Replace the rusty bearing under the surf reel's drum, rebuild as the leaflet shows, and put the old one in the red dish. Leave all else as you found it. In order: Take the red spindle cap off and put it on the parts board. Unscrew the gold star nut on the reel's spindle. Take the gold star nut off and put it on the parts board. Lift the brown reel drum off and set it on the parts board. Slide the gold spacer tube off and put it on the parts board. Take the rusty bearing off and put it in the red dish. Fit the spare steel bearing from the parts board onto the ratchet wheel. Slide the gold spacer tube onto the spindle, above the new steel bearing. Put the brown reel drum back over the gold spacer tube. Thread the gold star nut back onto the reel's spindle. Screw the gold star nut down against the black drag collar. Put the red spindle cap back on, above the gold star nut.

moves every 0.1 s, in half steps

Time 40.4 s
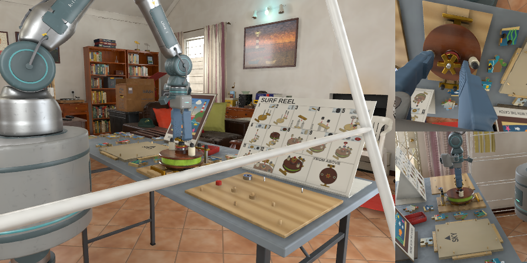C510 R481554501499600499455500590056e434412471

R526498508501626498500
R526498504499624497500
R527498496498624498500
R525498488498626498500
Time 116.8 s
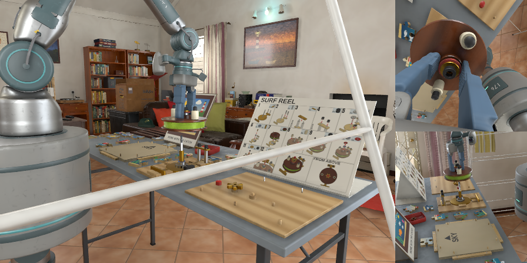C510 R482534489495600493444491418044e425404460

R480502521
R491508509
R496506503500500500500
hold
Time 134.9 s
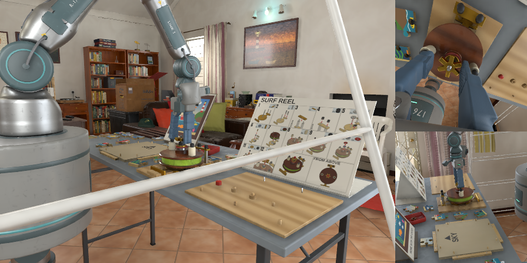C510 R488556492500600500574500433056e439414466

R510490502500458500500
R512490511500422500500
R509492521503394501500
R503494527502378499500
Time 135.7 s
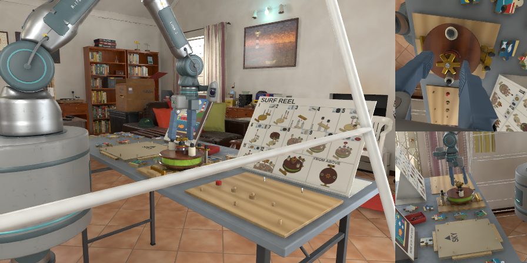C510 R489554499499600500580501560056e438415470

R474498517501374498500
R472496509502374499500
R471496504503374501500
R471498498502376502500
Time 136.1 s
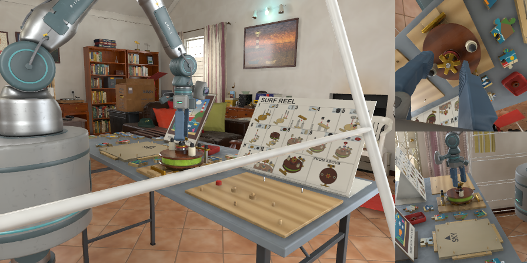C510 R484554502500600500504500600056e435413471

R472498492500376502500
R472498486500374500500
R475496482502374501500
R480498477502374501500
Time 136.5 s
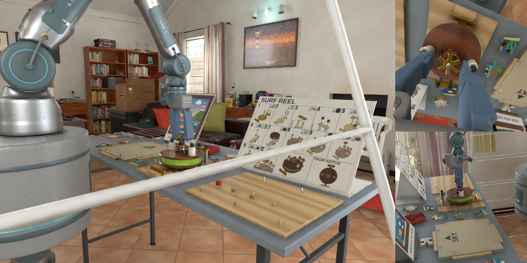C510 R479554500501600500425501566056e433411470

R487498472501376502500
R493498470501376502500
R500496471501374502500
R504500472500374502500
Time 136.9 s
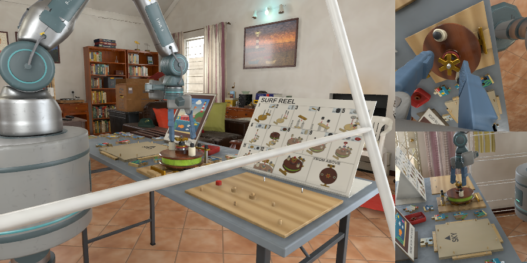C510 R477554494500600501401500483056e432410467

R510504473500374500500
R517506477500374500500
R520504482500380500500
R517502492500404500500
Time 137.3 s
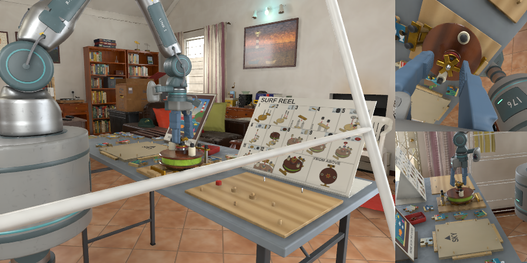C510 R481555490500600501450500414056e435411465

R513500502499436498460
R506498504499468498460
R501498502499488498460
R500498502500498500460
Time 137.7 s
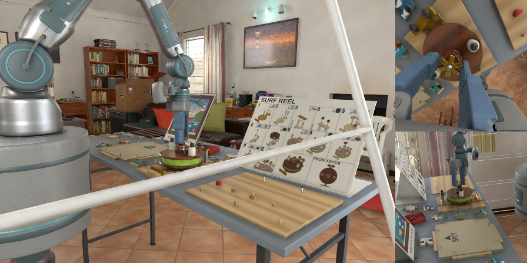C510 R482556490500600500478500402045e436411465

R500498500500500500490
R500498500500502498490
R498498500500504498490
R496498501500522500500
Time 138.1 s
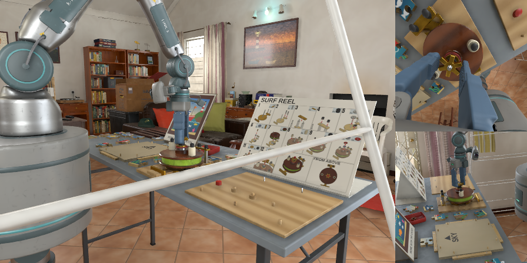C510 R482556490500600500478500403045e436411465

R491498504500546500500
R486498508499580498500
R483498511499608498500
R484498517500624500500
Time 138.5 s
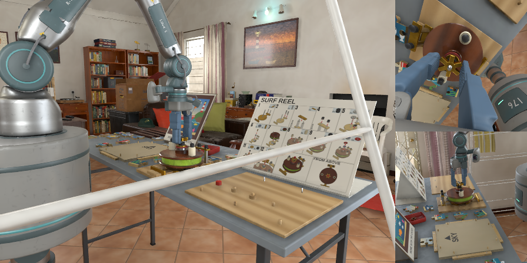C510 R480556491500600500442500419045e435411466

R487498521500626500500
R493498522500626500500
R497498525500626500500
R502498525500626500500
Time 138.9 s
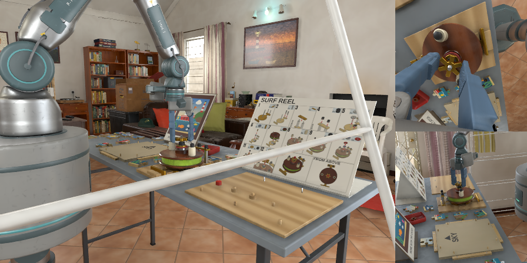C510 R478556496500600499400500504045e434411469

R508498523500626500500
R515498521501626498500
R519498517501626497500
R522498513500626497500
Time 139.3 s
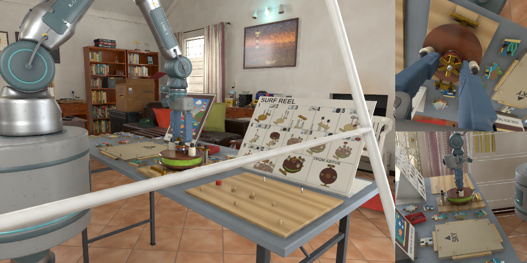C510 R480556500499600500432500573045e435413471

R524498507500626497500
R525498502499626497500
R525498496498626498500
R524498491496626498500
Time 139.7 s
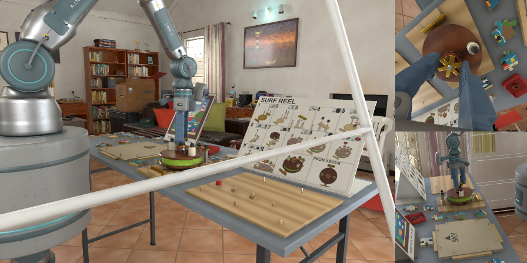C510 R485556501499600501524499597045e437414471

R521498486496626499500
R518498482496626500500
R514498479497626500500
R509498476496626499500
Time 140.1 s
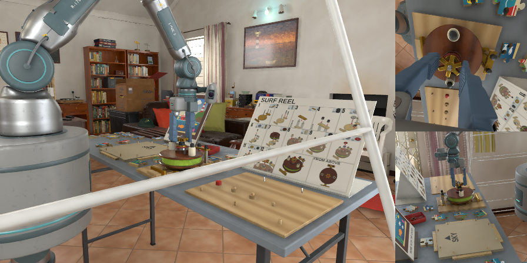C510 R488556499500600501585499553045e439415469

R503498475496626500500
R498498475496624501500
R492498478498620502500
R491498484498598502500
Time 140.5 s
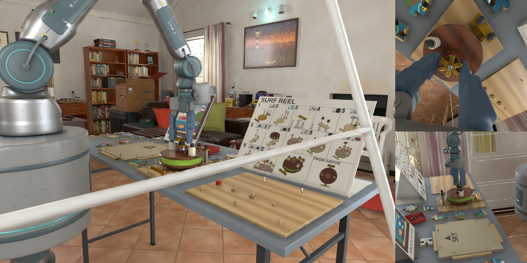C510 R489556493501600501591500459045e439414467

R491498489496568502500
R494498494498536501500
hold
hold
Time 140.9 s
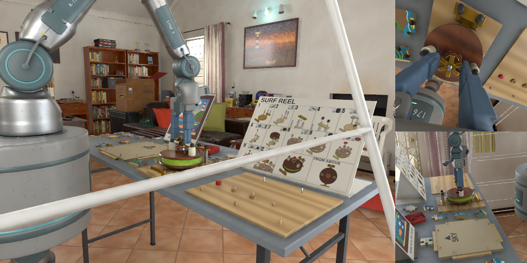C510 R488556492501600500573500432045e439413466

hold
R500498500499500501511
hold
hold
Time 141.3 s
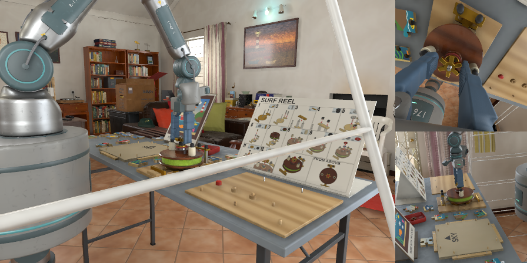C510 R488556492500600500573500432055e439414466

R497498500
hold
hold
R500496500500490500500
R506492500500472500500
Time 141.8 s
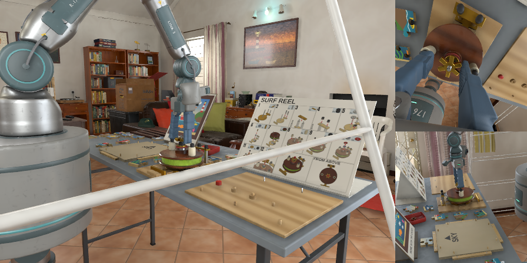C510 R488556492500600500575500434056e439414466

R511490507500440500500
R511490514503406500500
R507494524503384501500
R500496527502376499500
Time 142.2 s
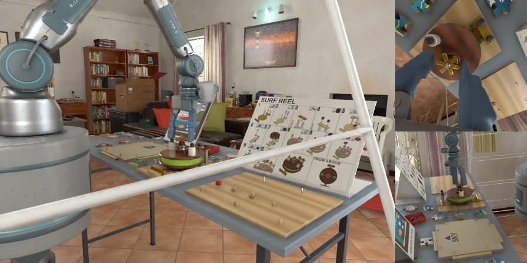C510 R490554494500600500597501476056e439414467

R494496528500374498500
R488496526500374498500
R482498523502374501500
R478498519502374501500
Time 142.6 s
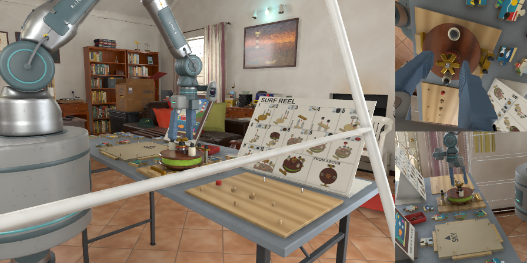C510 R489554500500600499573500569056e438415470

R474498513501376501500
R470496508503376501500
R469496501502374501500
R469498495502374500500
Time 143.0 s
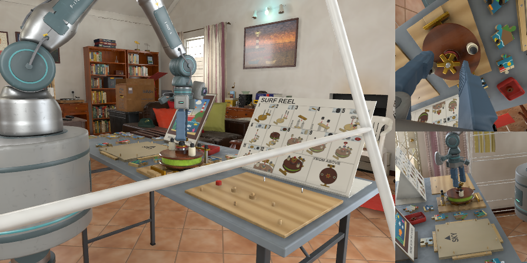C510 R484554502500600500504500600056e435413471

R473500489502376500500
R476498485501376503500
R480496479501374503500
R482498475501374501500
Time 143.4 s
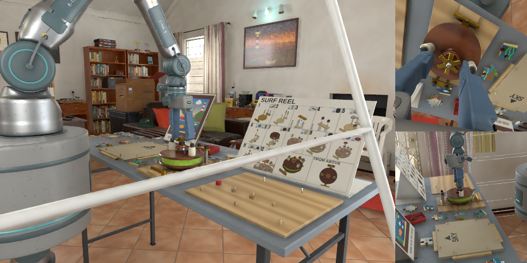C510 R479554499500600500418500557056e433411470

R488498472501374502500
R494498470501376502500
R503498471500376500500
R509502472500374500500
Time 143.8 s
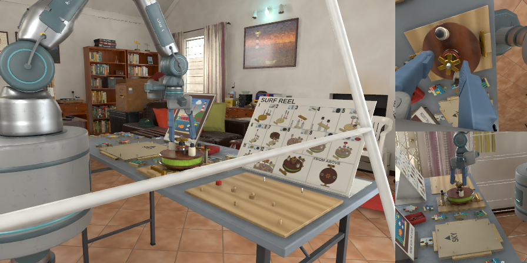C510 R477554494500600500404500473056e433410467

R515504475500374500500
R519506478500374500500
R519504487500390500500
R515502497500420500500
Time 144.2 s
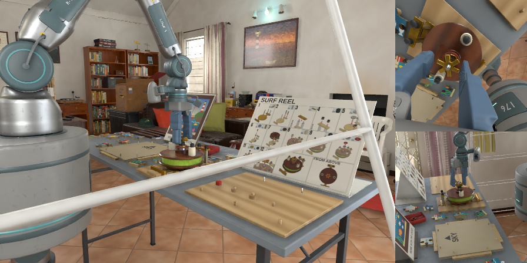C510 R481556490500600501458501409056e435411465

R510498502498452501460
R503498503498480501460
R501498502499494498460
R501498502501500498460
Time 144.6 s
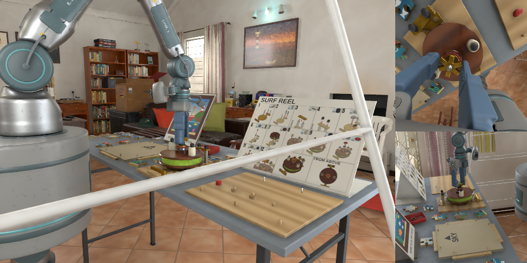C510 R482556490499600500479500402045e436412466

R501498502499502498490
R500498500500502500490
R498498501502512499490
R495498503499532498500
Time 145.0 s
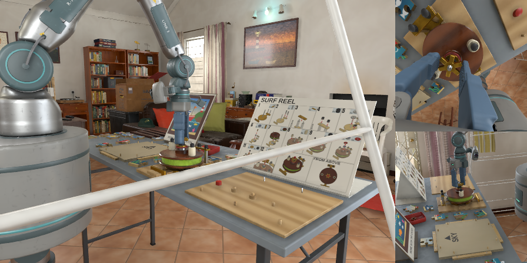C510 R482556490499600500476500403045e436412466

R489498505499564498500
R485498510499596498500
R483498516500618500500
R485498520500626500500
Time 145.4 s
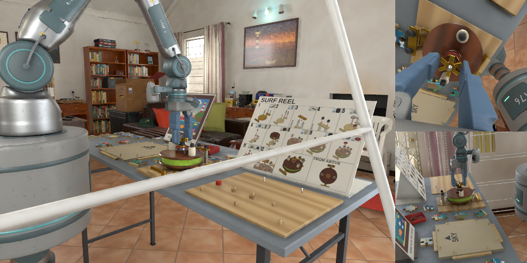C510 R479556492500600499426500433045e435411467

R490498523501626498500
R495498524501626498500
R500498525500626498500
R506498524500628498500
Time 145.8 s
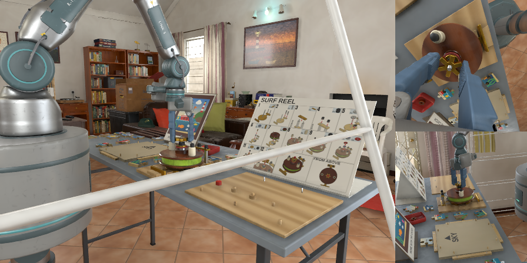C510 R478556496500600499401500515045e434412469

R511498522500626498500
R515498520501626497500
R521498515500626497500
R523498510500626497500
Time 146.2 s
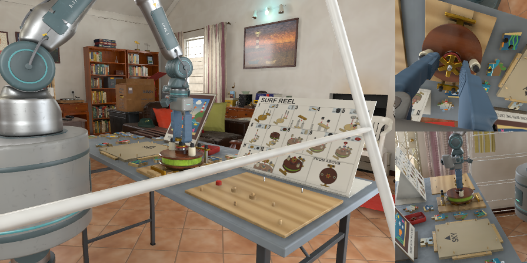C510 R480556500499600500440499580045e436413471

R525498505497626496500
R525498499497626497500
R525498494496626498500
R523498489498626498500
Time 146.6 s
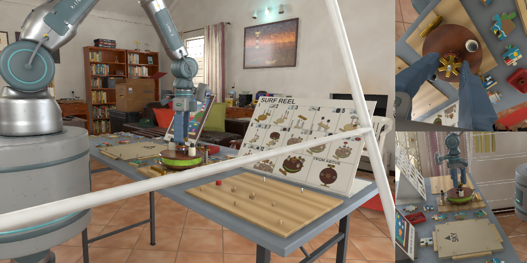C510 R485556501499600501524499597045e438415471

R520498484497626499500
R516498480496626498500
R510498479496626499500
R506498475496626500500
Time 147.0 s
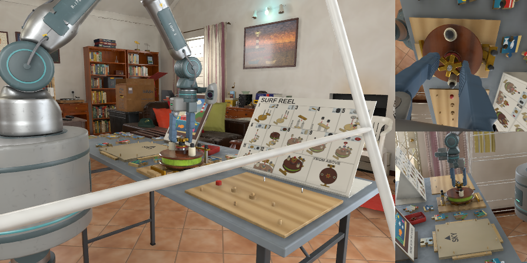C510 R489556497500600501594499533045e439415469

R500498477496626501500
R495498477496626501500
R492498481498610502500
R491498486498582501500
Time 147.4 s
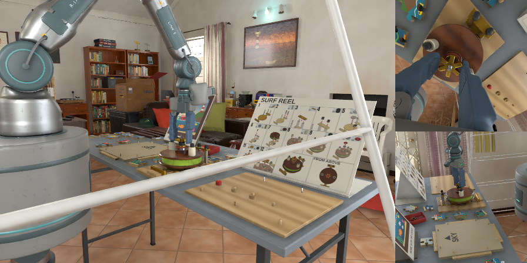C510 R489556493501600501587500451045e439414467

R494498492498550501500
R496498498498524501500
hold
hold
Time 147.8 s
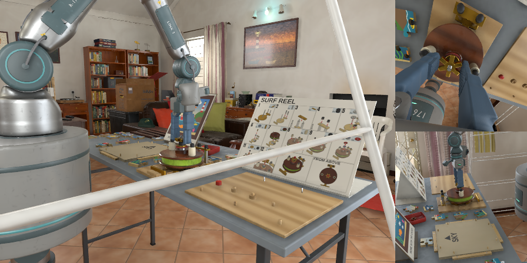C510 R488556492500600500573500432045e439414466

R498498501498500501511
hold
hold
hold
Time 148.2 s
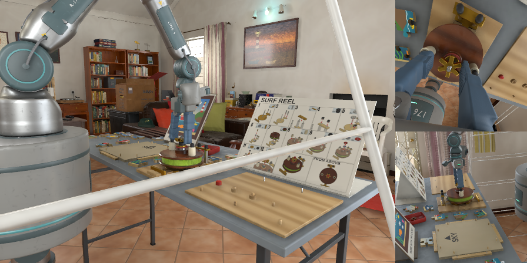C510 R488556492500600500573500432056e439414466

R497496500500496500500
R503494500502480499500
R510490502502458499500
R511490511500424500500
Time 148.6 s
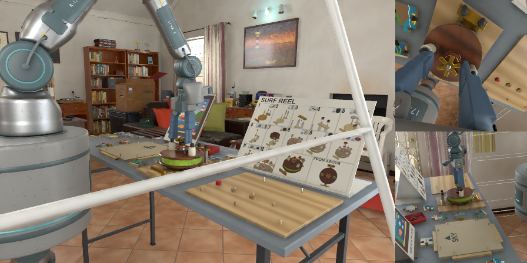C510 R489556492500600500579500439056e439414466

R509492521500394500500
R503494527500378500500
R497496527502374500500
R491498528502374500500
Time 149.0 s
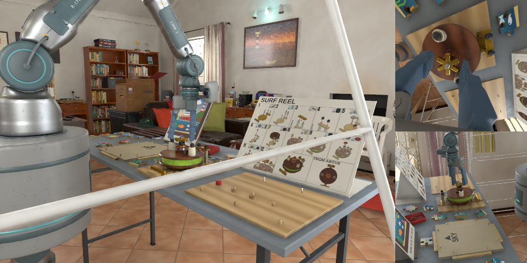C510 R490555497500600500598500520056e439415469

R485498525502374501500
R480498521502374501500
R476498516503374500500
R473498510503376500500
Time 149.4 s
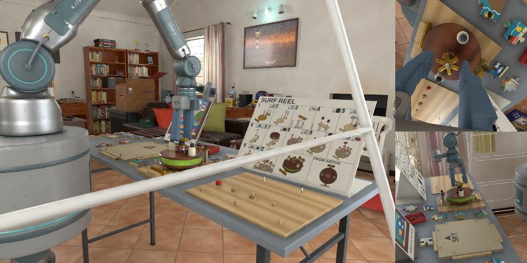C510 R487555501500600500546500589056e438415471

R469496505502376499500
R469496498502376500500
R470498492502374500500
R472498486502374502500
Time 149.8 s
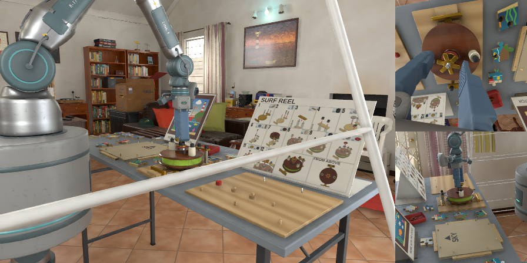C510 R481555502501600500461500592056e434413471

R478498481501374503500
R482498477502376501500
R486498472500376500500
R490498471500374500500
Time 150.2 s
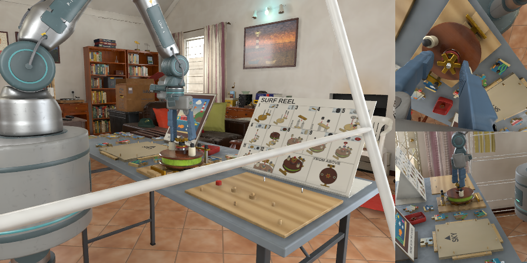C510 R478555497500600500404500528056e433411469

R498498471501374502500
R505500472500374502500
R510502473500374500500
R516504476500374500500
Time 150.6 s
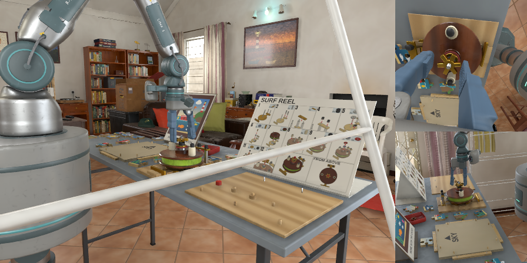C510 R478555492500600501418500442056e434410466

R520506482500380500500
R520504493500406500500
R514500501500436500460
R505496502497466499460
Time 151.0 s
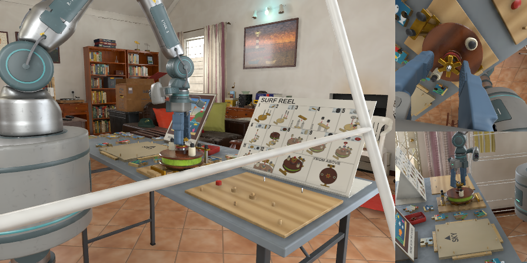C510 R482556490499600501473500404056e436412465

R503496503499488498460
hold
R500498502500502500490
R500498502500502500490
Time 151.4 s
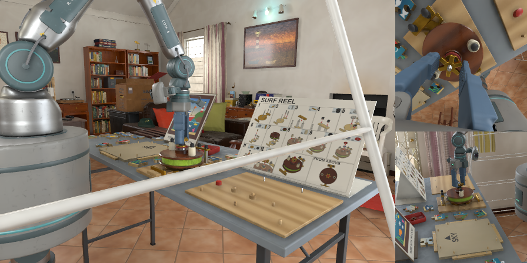C510 R482556490500600500479500402045e437412466

R499498502500504500490
R497498503499522498500
R491498505499546498500
R486498509499582498500
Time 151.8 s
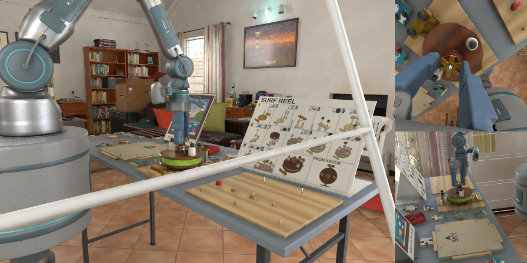C510 R482556490500600500470500405045e436412466

R484498513500610500500
R484498520500624500500
R487498521500626500500
R492498523501626498500
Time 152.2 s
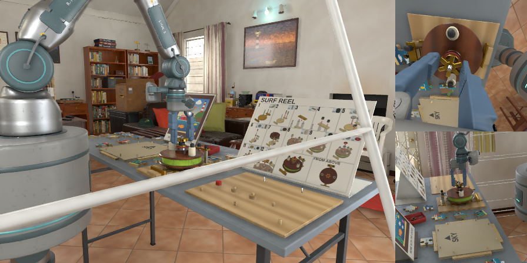C510 R479556493500600499413500451045e435411468

R498498525501626498500
R503498525500626498500
R508498523502626498500
R515498520501628497500
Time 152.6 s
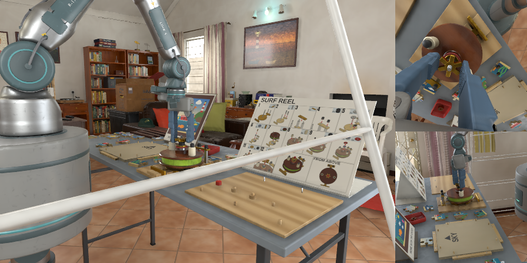C510 R479556498499600499411499546045e435412470

R517498518501628497500
R522498512500626497500
R523498509498626496500
R525498503497626497500
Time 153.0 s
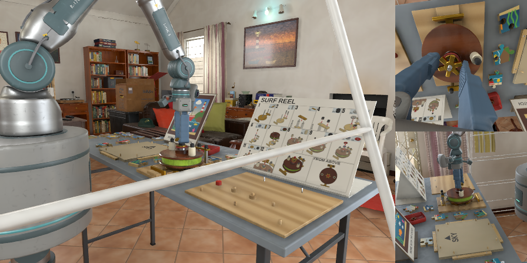C510 R482556501499600501469499595045e437414471

R525498497498626498500
R524498491498626498500
R521498486498626499500
R516498483495626498500
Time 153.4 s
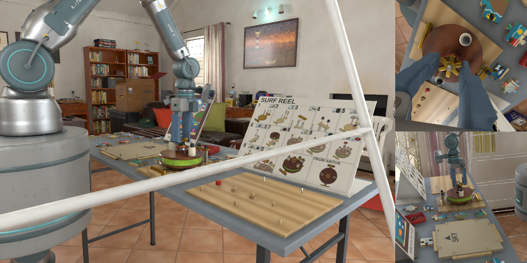C510 R487556500499600502563499578045e439415470

R512498480494626499500
R507498478496624499500
R503498477497624501500
R497498477498624501500
